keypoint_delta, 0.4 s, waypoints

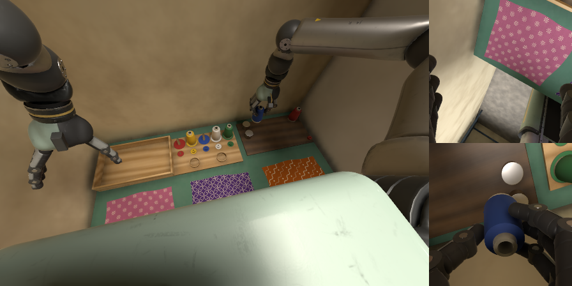R 217 509 473, 0 100 2, -100 0 5, 37, tips 0 -25 144, 23 17 145, 0 30 147, -23 18 145. L -336 343 130, -22 91 -36, 82 37 43, 126, tips 0 76 145, 23 -74 147, 0 -74 147, -23 -74 147. Base. Head -12 60. Camera 1491, 0 87 50, 100 0 0

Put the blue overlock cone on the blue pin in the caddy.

R388495473478501480516500515t500513496i500498499m500482496r500498500 L499500500
